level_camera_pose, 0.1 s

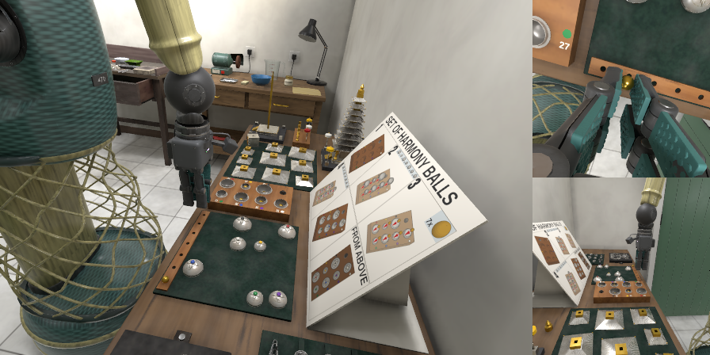R -124 350 475, 0 100 -1, -15 -1 -99, 11. Camera 429, 4 52 85, 100 -8 0
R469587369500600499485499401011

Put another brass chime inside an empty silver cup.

R472588381500600500484500401009
